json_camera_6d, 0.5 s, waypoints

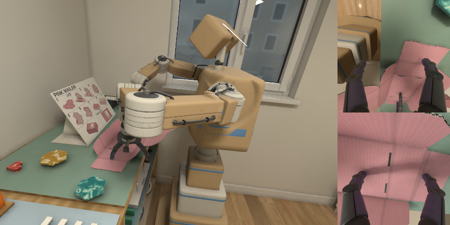R -224 94 1069, -14 92 36, 1 -36 93, 126, tips 0 -72 146, 0 76 145. L -166 190 735, -10 82 56, -99 -4 -13, 126, tips 0 74 146, 0 -74 147. Base. Camera 530, 8 -92 -37
{"right": {"position": [-0.224, 0.094, 1.069], "rotation": [-0.990, -0.133, -0.044, 0.007, -0.361, 0.933], "gripper": 0.126, "thumb": [0.000, -0.072, 0.146], "index": [0.000, 0.076, 0.145]}, "left": {"position": [-0.166, 0.190, 0.735], "rotation": [0.081, 0.569, -0.818, -0.991, -0.039, -0.126], "gripper": 0.126, "thumb": [0.000, 0.074, 0.146], "index": [0.000, -0.074, 0.147]}, "base": [0.000, 0.000, 0.000]}

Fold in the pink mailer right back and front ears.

{"right": {"position": [-0.224, 0.102, 1.075], "rotation": [-0.991, -0.129, -0.043, 0.000, -0.318, 0.948], "gripper": 0.116, "thumb": [0.000, -0.071, 0.146], "index": [0.000, 0.070, 0.148]}, "left": {"position": [-0.205, 0.180, 0.759], "rotation": [0.047, 0.558, -0.829, -0.994, -0.052, -0.092], "gripper": 0.126, "thumb": [0.000, 0.075, 0.146], "index": [0.000, -0.074, 0.147]}, "base": [0.000, 0.000, 0.000]}
